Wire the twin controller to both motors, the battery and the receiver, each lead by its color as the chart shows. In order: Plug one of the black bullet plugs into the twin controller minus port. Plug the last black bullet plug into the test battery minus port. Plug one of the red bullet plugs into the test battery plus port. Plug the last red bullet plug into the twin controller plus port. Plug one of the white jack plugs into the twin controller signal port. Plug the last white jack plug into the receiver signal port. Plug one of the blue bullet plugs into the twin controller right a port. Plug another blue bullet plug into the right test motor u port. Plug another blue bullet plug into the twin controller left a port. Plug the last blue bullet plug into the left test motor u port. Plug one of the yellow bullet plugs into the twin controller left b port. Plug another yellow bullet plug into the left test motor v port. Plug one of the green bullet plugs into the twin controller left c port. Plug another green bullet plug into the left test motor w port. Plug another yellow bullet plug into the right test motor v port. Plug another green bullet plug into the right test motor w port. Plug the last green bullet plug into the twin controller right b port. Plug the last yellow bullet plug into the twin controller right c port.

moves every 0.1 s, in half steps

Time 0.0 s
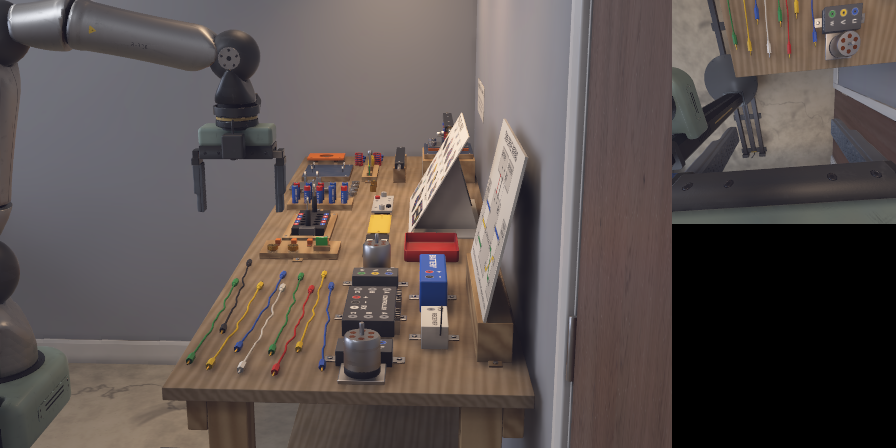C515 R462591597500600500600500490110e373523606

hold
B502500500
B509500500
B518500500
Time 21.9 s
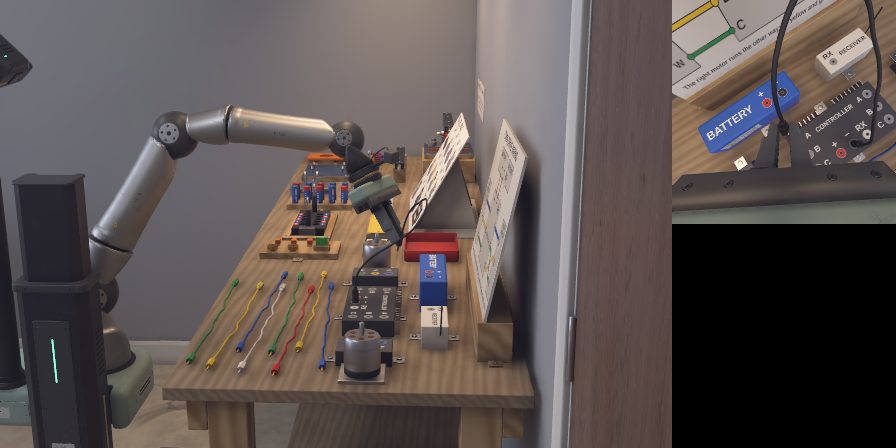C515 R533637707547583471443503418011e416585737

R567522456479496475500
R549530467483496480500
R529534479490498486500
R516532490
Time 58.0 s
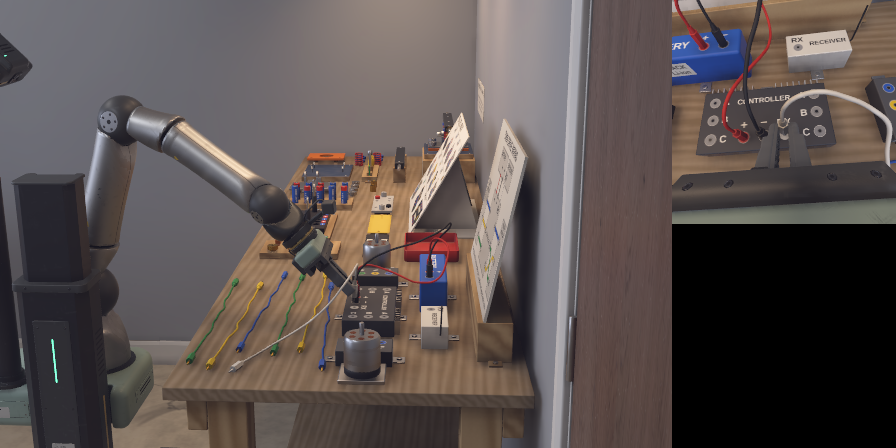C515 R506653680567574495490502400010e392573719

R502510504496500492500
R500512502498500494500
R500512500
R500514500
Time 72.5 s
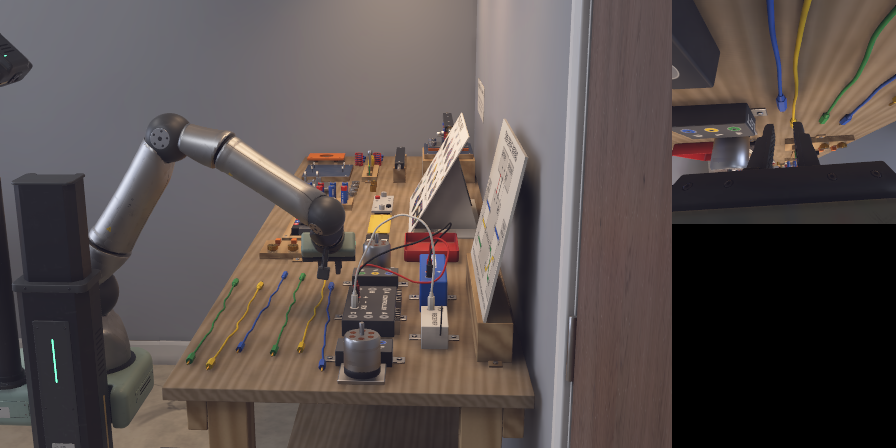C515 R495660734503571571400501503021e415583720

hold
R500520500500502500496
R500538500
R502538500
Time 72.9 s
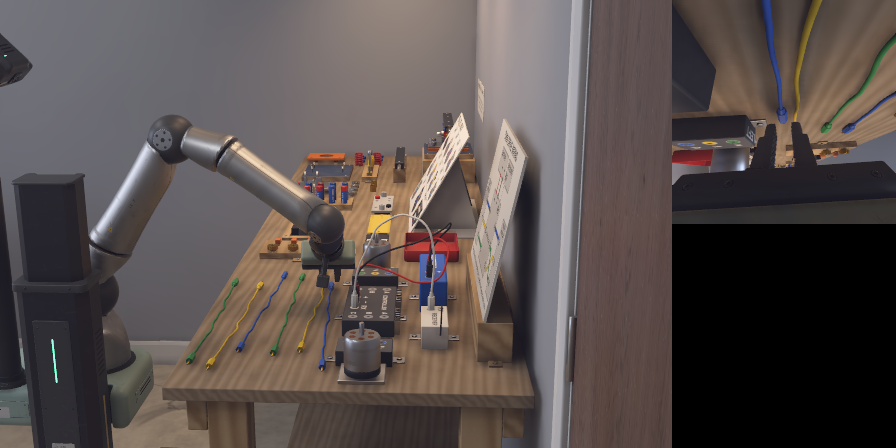C515 R496665734503571571400500504017e417584720

R500528500
R500518500
hold
hold
R500504500498500502483
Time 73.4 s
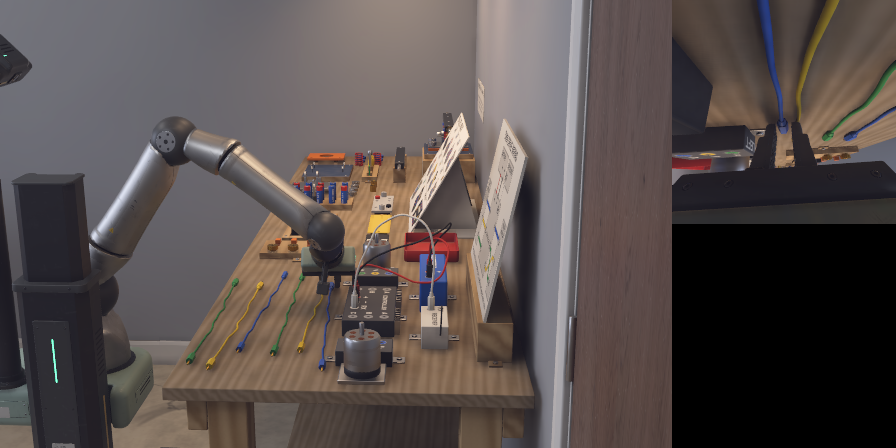C515 R495668734503570571400500504017e418584720

hold
hold
hold
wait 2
R504480500496494492500
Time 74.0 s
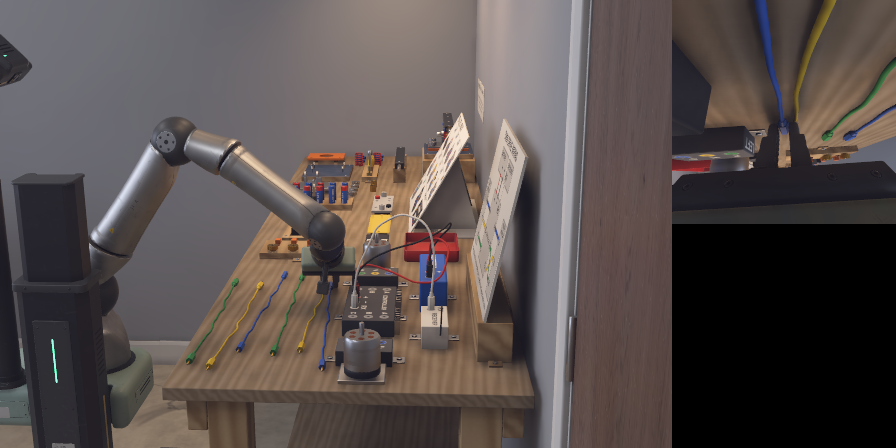C515 R495667734502571570400500504011e418585720

R504454498490488484500
R498430492483480476500
R491420480477472473500
R479428457473466469500
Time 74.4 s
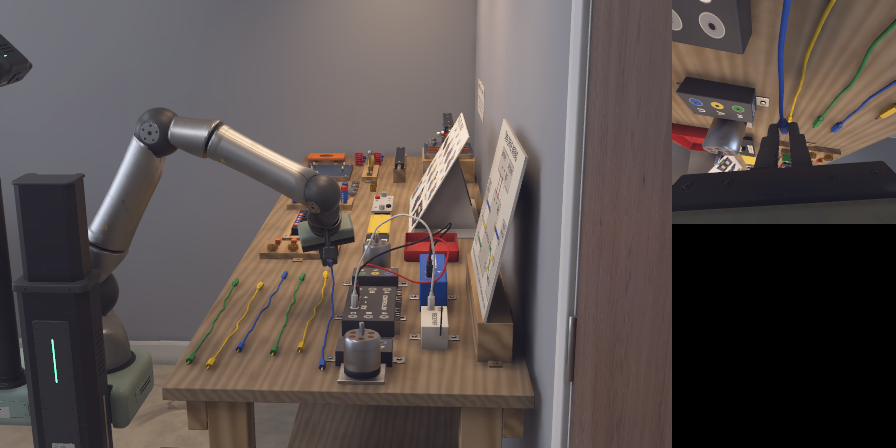C515 R494652731505580560403518484011e410580721

R466446435473464465500
R458468423473464463500
R458484417471462465500
R463492413471462465500
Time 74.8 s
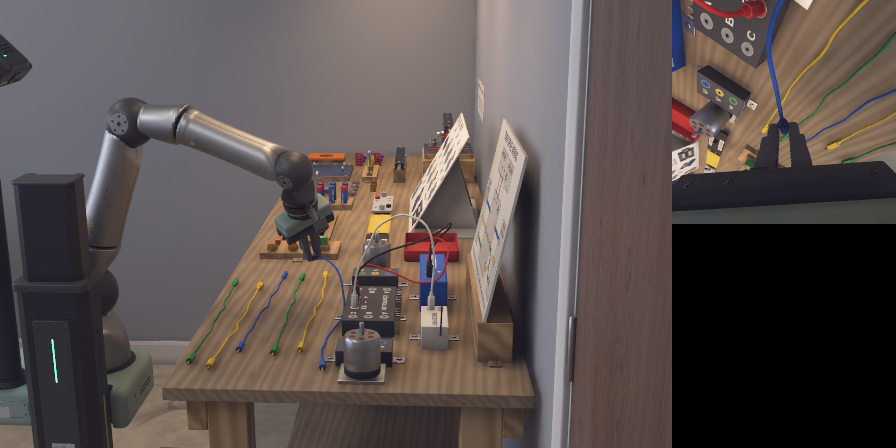C515 R486646714514588545420537452011e396574719

R477494411471464465500
R503494414471464463500
R530494417471464463500
R552494424471464465500
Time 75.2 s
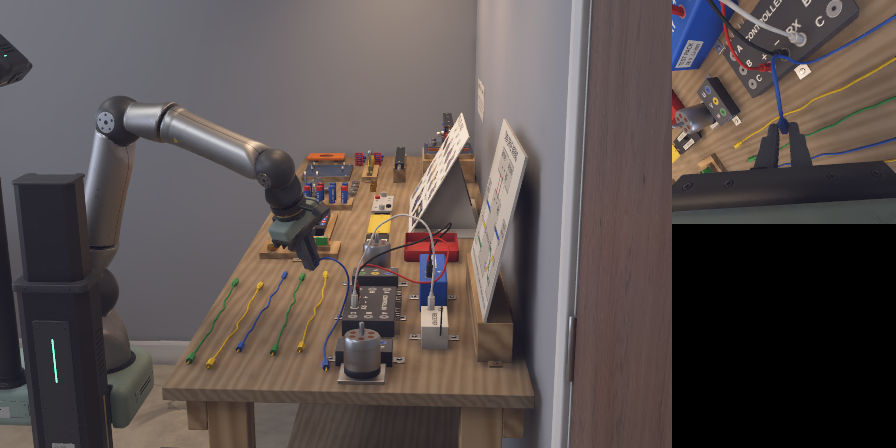C515 R488644695529590531449543425011e392573717

R566494434471464465500
R572496440471464463500
R570496440471464461500
R570496440473464463500
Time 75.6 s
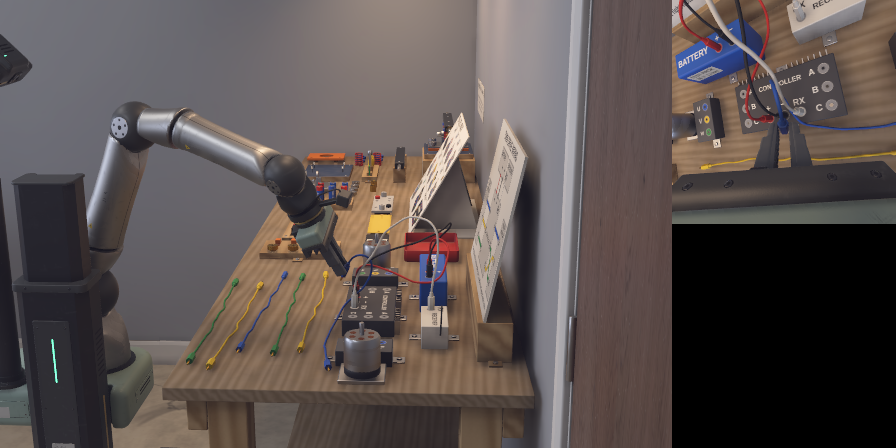C515 R504643681546586523485533407011e399576714

R570498438473464463500
R570502440471464461500
R564506444473466463500e529520457
R545524461477470469500
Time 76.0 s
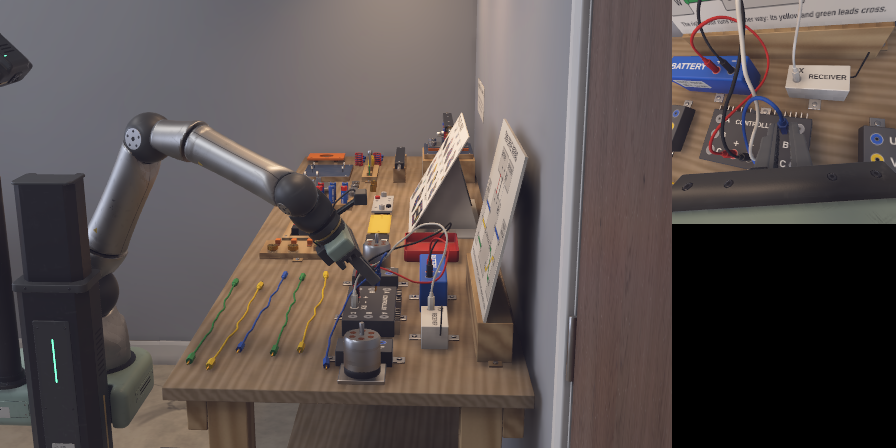C515 R518645668563575521517513402011e408580706

R521540477481476475500
R508542496487484482500
R502536500494492490500
R500520500
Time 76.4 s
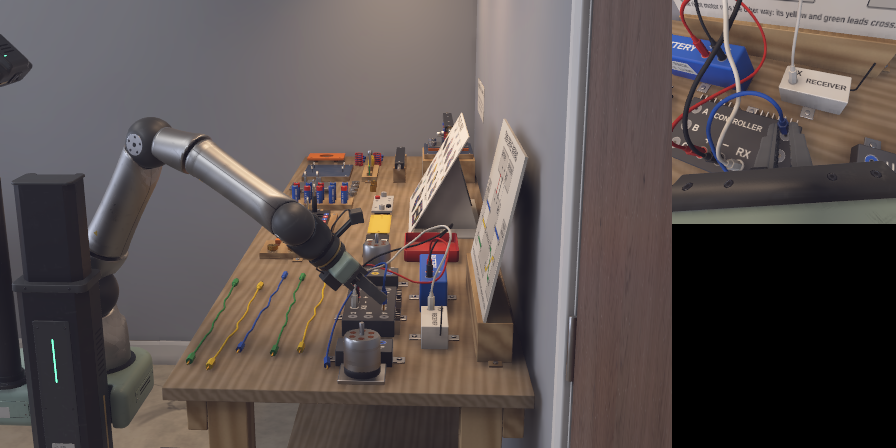C515 R520653667569569522528502404011e409582702

hold
hold
hold
hold
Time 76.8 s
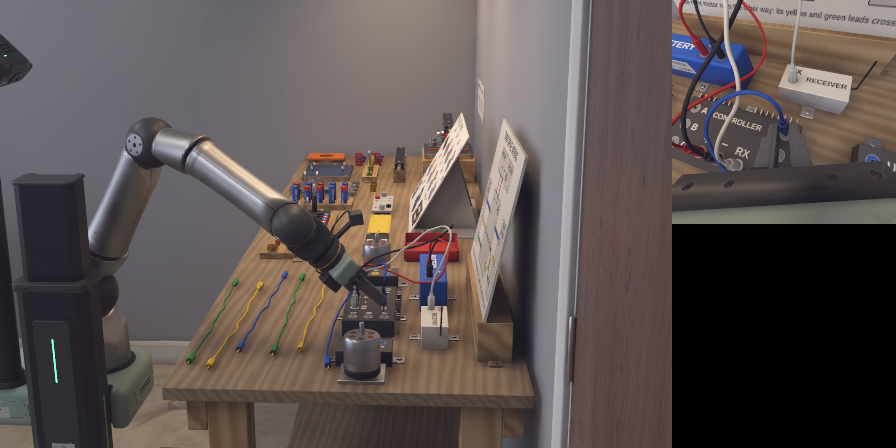C515 R520653667569569522528502404011e409582702

hold
hold
hold
R500508502500500498500
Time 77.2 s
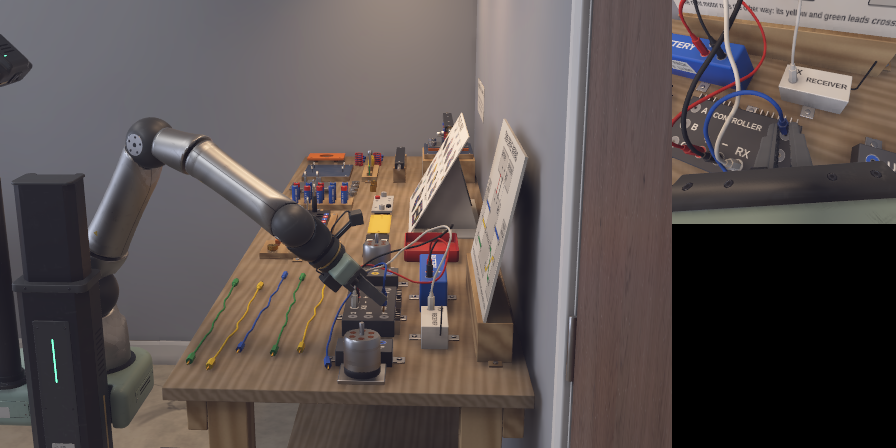C515 R520653667569569522528502404011e409582702

R500514502500500496500
R500514500500500496500
R500512500
R502512502
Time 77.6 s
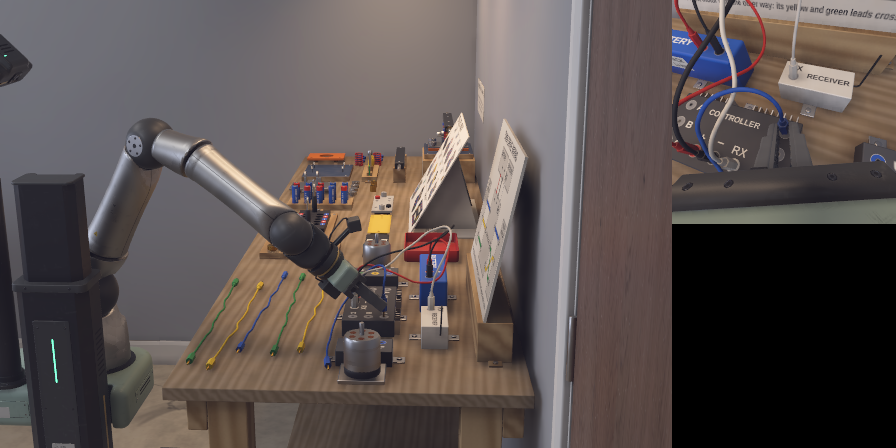C515 R520656667570568522528502404011e409582701

R500514500
R500518500
R498522500500500504500
R498522500
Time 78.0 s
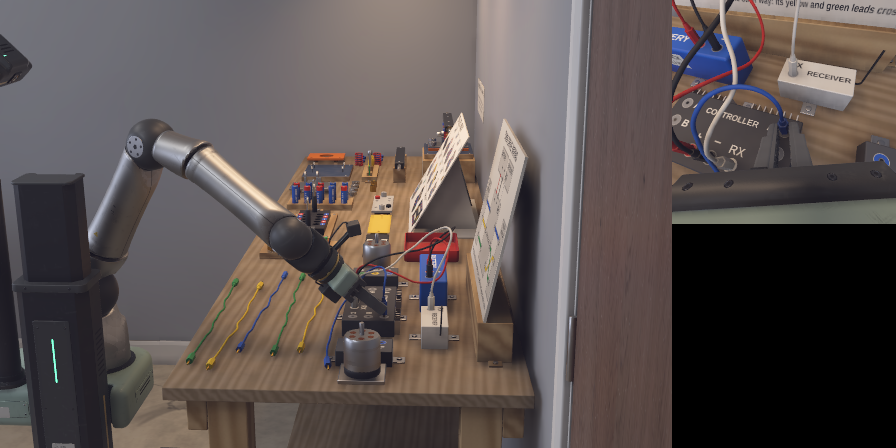C515 R520658667571567522528501404011e410583700

R498528500
hold
hold
R500508502
